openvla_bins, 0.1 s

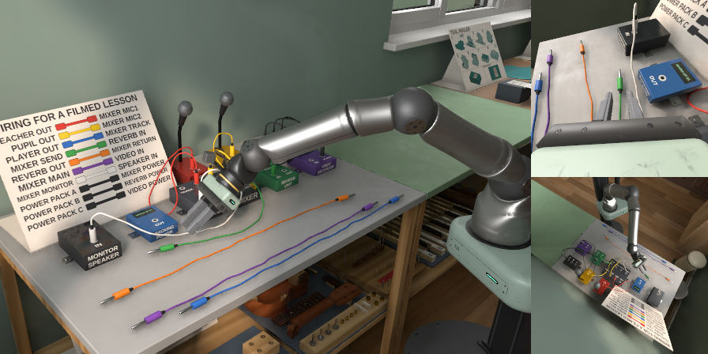R -176 111 1218, -68 72 -8, -50 -39 77, 24. Base. Camera 687, 3 -90 -43

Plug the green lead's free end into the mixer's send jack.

124 131 126 128 128 128 56 128 128 128
